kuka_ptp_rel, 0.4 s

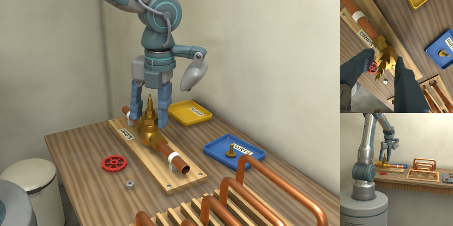R joints 9 10 111 0 59 133, 478 -67 91, 0 0 -100, 62 -79 0, 53. Torso joints 38. Camera 164 -662 458, 44 77 -46, 87 -49 0

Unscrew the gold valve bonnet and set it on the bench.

PTP_REL {A1 -0.18, A2 -0.63, A3 0.86, A4 0.22, A5 -0.19, A6 9.39}
